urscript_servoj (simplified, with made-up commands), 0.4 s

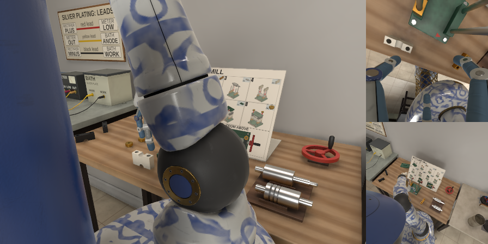R joints -93 20 -47 115 10 57 136, 297 280 125, 1 -14 -99, -8 -99 14, 119, tips 0 -67 147, 59 34 147, -59 34 147. Torso joints 473. Base. Camera -167 -131 383, 77 54 -33, 56 -83 -4
servoj([-1.6257, 0.3417, -0.8160, 2.0045, 0.1733, 1.0017, 2.3763])
rq_move(42)
set_thumb([0.000, -0.067, 0.147])
set_index([0.059, 0.034, 0.147])
set_middle([-0.059, 0.034, 0.147])
set_torso([0.473])
set_base([0.000, 0.000, 0.0000])

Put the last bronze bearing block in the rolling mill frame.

servoj([-1.4620, 0.2209, -0.8685, 2.2563, 0.1772, 0.7773, 2.1565])
set_middle([-0.058, 0.034, 0.147])
set_base([0.000, 0.000, 0.0002])
